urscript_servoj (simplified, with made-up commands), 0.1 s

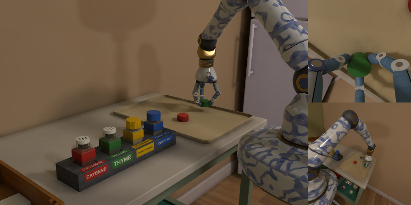R joints 12 39 -13 94 11 48 -46, 529 -184 46, 1 -1 -100, 96 28 0, 38, tips 0 -27 146, 22 13 146, -24 14 146. Torso joints 522. Base. Camera -204 930 444, 64 -71 -29, -74 -67 0
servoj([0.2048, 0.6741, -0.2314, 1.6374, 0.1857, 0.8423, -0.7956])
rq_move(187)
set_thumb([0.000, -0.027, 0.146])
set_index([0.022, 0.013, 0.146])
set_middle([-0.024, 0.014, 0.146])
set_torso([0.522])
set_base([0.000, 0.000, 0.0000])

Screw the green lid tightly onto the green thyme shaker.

servoj([0.1751, 0.6057, -0.2214, 1.6987, 0.1651, 0.8209, -0.8135])
rq_move(213)
set_thumb([0.000, -0.019, 0.143])
set_index([0.013, 0.007, 0.142])
set_middle([-0.013, 0.008, 0.142])
set_base([0.000, 0.000, -0.0003])
